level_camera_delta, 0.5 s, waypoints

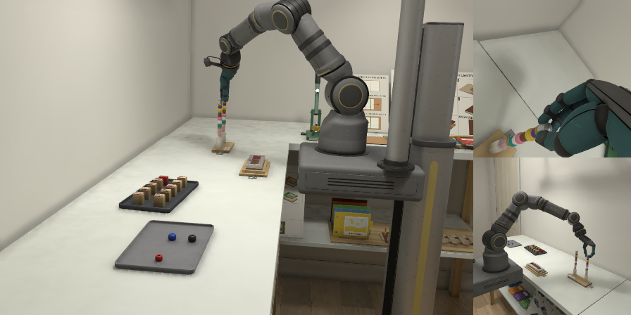R -35 202 1754, -1 100 -3, -4 3 100, 4, tips 12 31 104, 20 48 105, 5 47 104. Base. Camera 1174, 1 23 97, 100 -3 0

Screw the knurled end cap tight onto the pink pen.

R496498501503564498496t502512496i499495498m500496498 B500500500
